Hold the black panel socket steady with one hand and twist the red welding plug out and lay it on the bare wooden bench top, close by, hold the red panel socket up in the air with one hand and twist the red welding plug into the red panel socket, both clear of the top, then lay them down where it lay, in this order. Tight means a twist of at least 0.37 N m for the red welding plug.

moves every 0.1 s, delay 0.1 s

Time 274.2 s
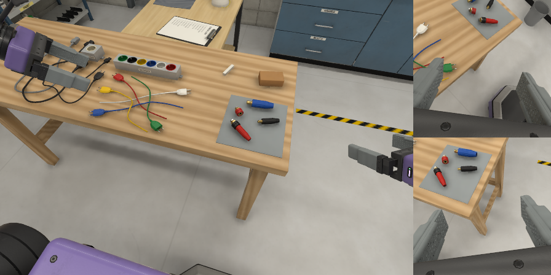C555 R589605320484563576597497523094e632582202 L435588357573565520535489407094e373587273

hold
R500502500 L500502500
R500509500e500509500 L500509500e500509500
R500518500e500518500 L500518500e500518500
R500527500e500526500 L500527500e500526499
R500532500e500528499 L500532500e500529498
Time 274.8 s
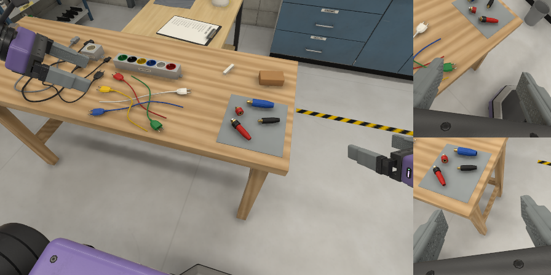C555 R589605320484563576597497523094e632582202 L435588357573565520535489407094e373587273

R500531500e500528499 L500532500e500529499
R500532500e500529499 L500531500e500530499
R500529500e500529500 L500529500e500529500
R500528500e500529500 L500528500e500528500
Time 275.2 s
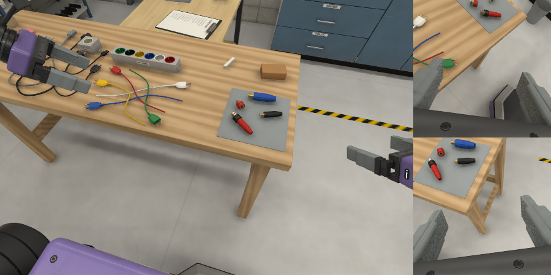C555 R589607320484563576597497523094e632582202 L435589357573565520535489407094e373588272

R500526500e500527500 L500526500e500527500
R500520500e500525501 L500520500e500524502
hold
hold
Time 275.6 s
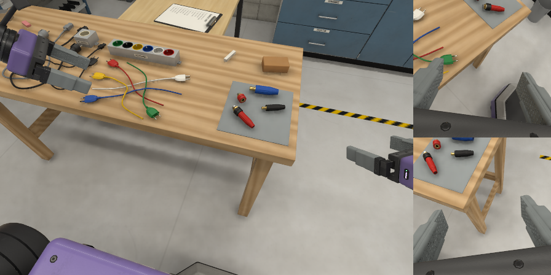C555 R589607320484563576597497523094e631583202 L435589357573565520535489407094e373588273

hold
hold
L509503502499495501491
L520506505497490502485
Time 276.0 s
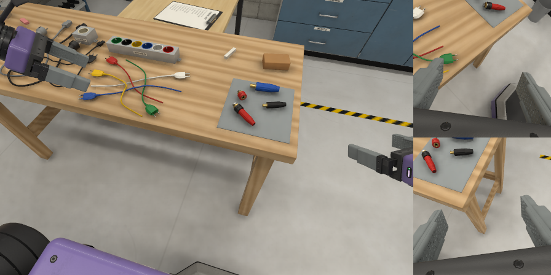C555 R589605320484563576597497523094e632582202 L435588357573565520535489407093e373587273

L535510510495482503500
L547512514493476504494
L556514517492471504500
L561516517491468505494
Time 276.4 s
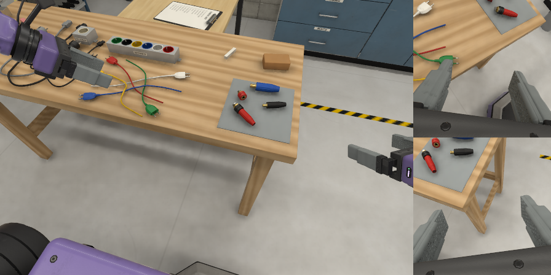C555 R589605320484563576597497523094e632582202 L445591361566569529553485416073e374586275

L563517518491467505500
L564517517491466505493
L564517517491466505500
L564517516491466505494e544440556
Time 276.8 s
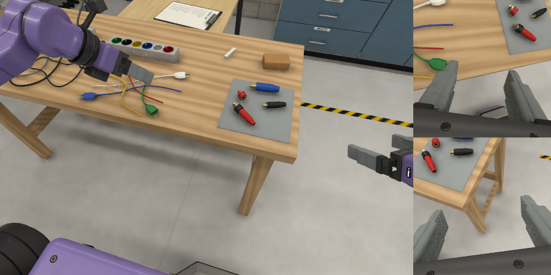C555 R589605320484563576597497523094e632582202 L465596366548577542579482442060e377573285

L564517516491466505500
L564517516492466505497
L564516515492465505500
L564516514491465505500
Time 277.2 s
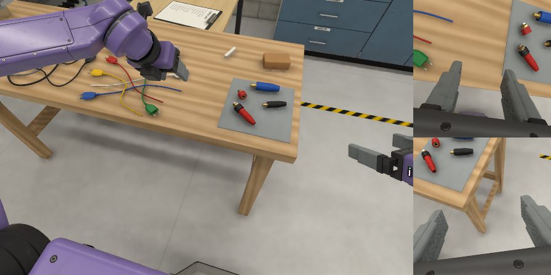C555 R589605320484563576597497523094e632582202 L486602372524585547597483481051e399550307

L565516514491466505500
L565517513491466505500
L565517512491465506500
L562517511491464506500
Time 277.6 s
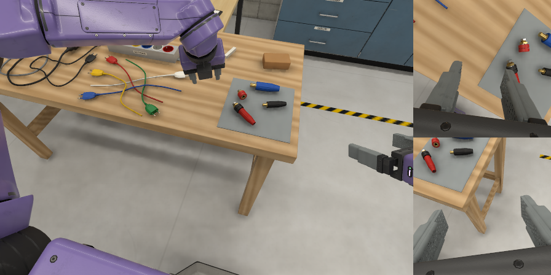C555 R589605320484563576597497523094e632582202 L504606376504590544598488515051e422543317

L554518508490464506500
L546520506491466505500
L540527505493475503500
L535536506
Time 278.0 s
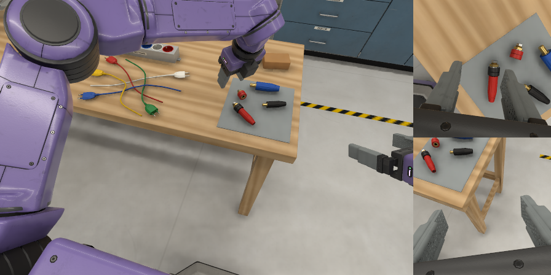C555 R589605320484563576597497523094e631582202 L520612379483594531586498552051e453546322

L527541507
L517541506
L508535505
L502527503
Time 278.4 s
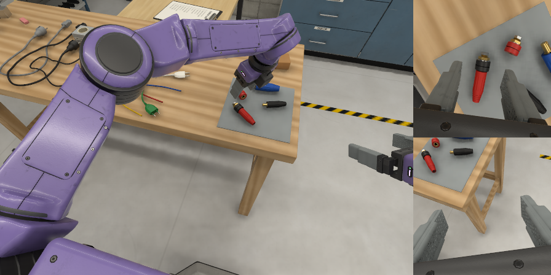C555 R589605320484563576597497523094e631582202 L528625381480594527581500559051e469557322

L500517502
hold
hold
hold
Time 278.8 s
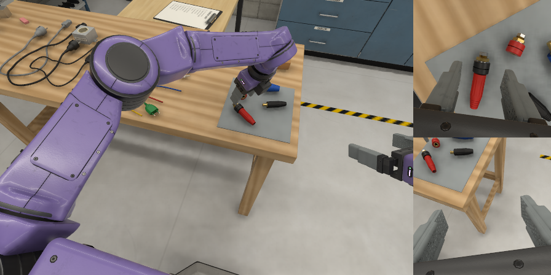C555 R589605320484563576597497523094e632582202 L528630382480594528581500558051e470561322

hold
L499506502500500500496
L498512504500500500495
L497522505
L497527506
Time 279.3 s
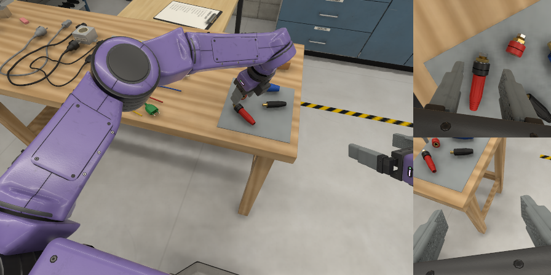C555 R589605320484563576597497523094e632582202 L528632382480594528581500558046e470562323

L498530504
L499527503
L500522501
L500516500
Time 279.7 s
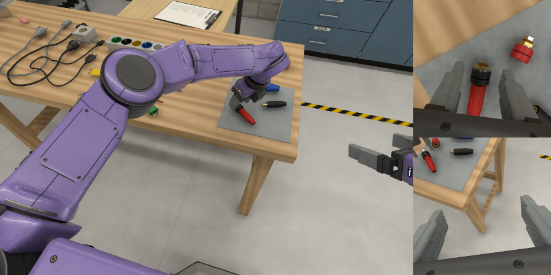C555 R589605320484563576597497523094e632582202 L527641384480594528581500558046e472568323

hold
hold
L500502500
hold
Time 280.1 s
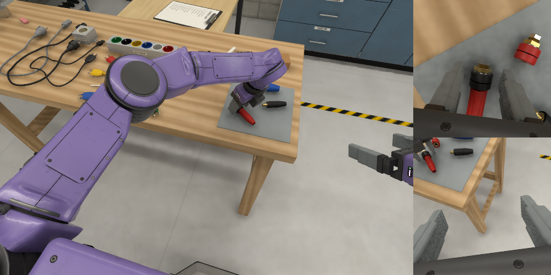C555 R589605320484563576597497523094e632582202 L527644384480594528581500558046e472569323

L500500500500501500460
L500500500500501500460
L500500500500500500460
L500500500500500500490
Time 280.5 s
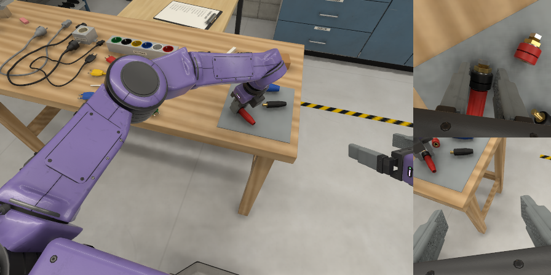C555 R589605320484563576597497523094e632582202 L528644384480594528581500558027e472570323

L500500500500500500490
L500500500500500500490
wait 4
R491499503502494492486 L500490500
R482497507503488483477 L500480499
R472495511505482474500 L500463498
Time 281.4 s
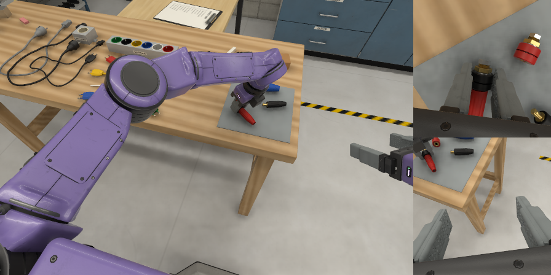C555 R588605320484563576596494526071e632582202 L528643384480594528581500558027e472569323

R466494514506478468491 L501452495499500499500
R463493515506476465500 L503451490494500495500
R462493516506475464491 L506458485487499490500
R461493516507475464500 L508469482481499485500
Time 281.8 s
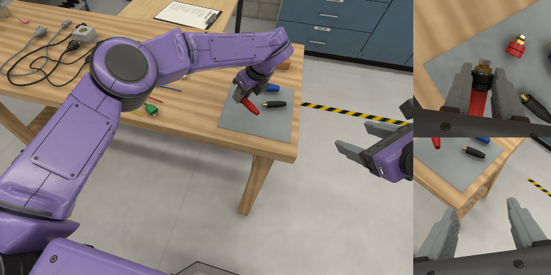C555 R577603325488563576577457548053e634570217 L528628381484596523581499558027e468561323

R461493517507475464491 L509476481476499482500
R461492516507475464500 L510481479474499480500
R461492516507475464495e485462547 L511483477473499479500
R461492516507475464500e480463546 L512483476473499478500
